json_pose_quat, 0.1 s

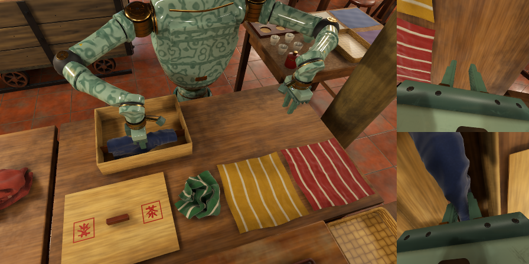R 460 -328 62, 0 0 -100, 100 -4 0, 20. L 501 252 144, 0 0 -100, -100 1 0, 28. Base. Camera 1003 -285 813, -57 19 -80, 28 96 3
{"right": {"position": [0.460, -0.328, 0.062], "rotation": [0.001, 0.722, 0.692, 0.002], "gripper": 0.020}, "left": {"position": [0.501, 0.252, 0.144], "rotation": [0.002, 0.705, -0.709, 0.002], "gripper": 0.028}, "base": [0.000, 0.000, 0.000]}

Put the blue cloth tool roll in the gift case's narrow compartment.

{"right": {"position": [0.463, -0.329, 0.059], "rotation": [0.003, 0.728, 0.685, 0.005], "gripper": 0.010}, "left": {"position": [0.502, 0.252, 0.143]}}
